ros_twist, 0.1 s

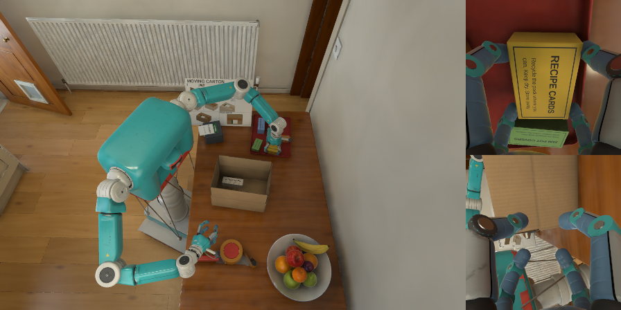R 425 -182 911, 1 94 -34, -70 -24 -67, 44, tips 0 -29 124, 29 0 123, 0 28 123, -29 0 124. L 497 460 781, 0 -1 -100, 85 -53 0, 85, tips 0 50 124, 47 0 123, 0 -48 123, -47 0 123. Base. Camera 682 -514 2129, -23 50 -83, 90 44 1

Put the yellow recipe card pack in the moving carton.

right_twist: {linear: {x: 0.000, y: 0.000, z: 0.000}, angular: {x: 0.00, y: 0.00, z: 0.00}}
right_gripper: {position: 0.044}
right_thumb: {thumb_x: 0.000, thumb_y: 0.000, thumb_z: 0.000}
right_index: {index_x: 0.000, index_y: 0.000, index_z: 0.000}
right_middle: {middle_x: 0.000, middle_y: 0.000, middle_z: 0.000}
right_ring: {ring_x: 0.000, ring_y: 0.000, ring_z: 0.000}
left_twist: {linear: {x: 0.000, y: 0.000, z: 0.000}, angular: {x: 0.00, y: 0.00, z: 0.00}}
left_gripper: {position: 0.064}
left_thumb: {thumb_x: 0.000, thumb_y: -0.117, thumb_z: -0.059}
left_index: {index_x: -0.127, index_y: 0.000, index_z: -0.109}
left_middle: {middle_x: 0.000, middle_y: 0.122, middle_z: -0.109}
left_ring: {ring_x: 0.132, ring_y: 0.000, ring_z: -0.119}
cmd_vel: {linear: {x: 0.000, y: 0.000}, angular: {z: 0.00}}
